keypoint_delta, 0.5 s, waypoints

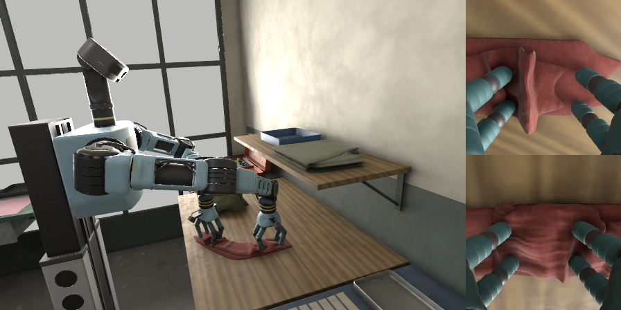R 97 569 823, 0 100 -1, -96 0 -27, 54, tips 19 -36 131, 19 34 131, -19 33 131, -19 -33 131. L -137 569 893, 0 100 0, -75 0 66, 56, tips 18 36 131, 19 -36 131, -19 -37 131, -19 36 131. Base. Camera 589, -2 25 97, 100 8 0

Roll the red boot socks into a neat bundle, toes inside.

R507502502476499492525499506t500512499i500486499m500487499r500513498 L494504505496499503503499497t500501500i500500500m500500500r500500500 B500500500
